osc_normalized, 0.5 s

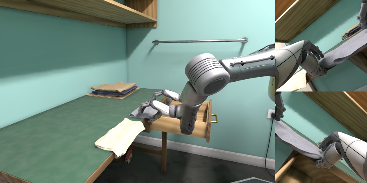R 713 75 808, 73 12 -67, 66 12 74, 44, tips 13 18 134, 25 80 136, 6 78 135, -11 78 131. L 684 289 808, 74 7 -67, -67 -7 -74, 42, tips 13 -19 134, 25 -77 135, 7 -78 135, -11 -80 132. Base. Camera 265 1093 1171, 48 -84 -25, -87 -50 -1

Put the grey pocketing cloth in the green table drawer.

[-0.036, -0.002, 0.033, 0.000, 0.000, 0.000, 0.47, 0.007, 0.040, 0.000, 0.000, -0.050, 0.000, 0.000, -0.050, 0.000, 0.000, -0.050, 0.000, -0.036, -0.007, 0.035, 0.000, 0.000, 0.000, 0.46, 0.006, -0.036, 0.000, 0.000, 0.039, 0.000, 0.000, 0.038, 0.000, 0.000, 0.050, 0.000, 0.000, 0.000, 0.000]
